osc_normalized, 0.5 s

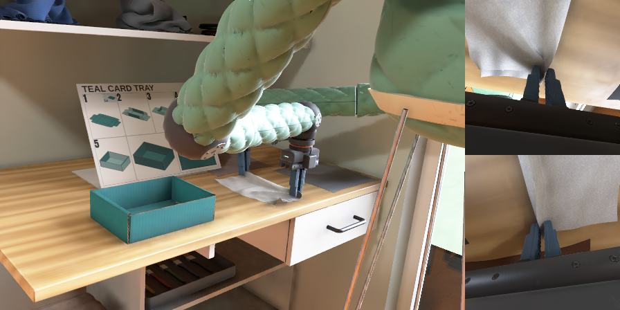R 761 -406 820, -16 2 -99, 13 99 0, 8. L 549 -376 820, 0 0 -100, -14 -99 0, 10. Base. Camera -83 670 1221, 62 -74 -25, -75 -65 7

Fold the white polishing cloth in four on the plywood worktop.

[0.005, -0.004, 0.001, 0.003, 0.001, -0.005, 0.56, -0.002, -0.004, -0.001, 0.000, 0.000, 0.000, 0.57, 0.000, 0.000, 0.000]
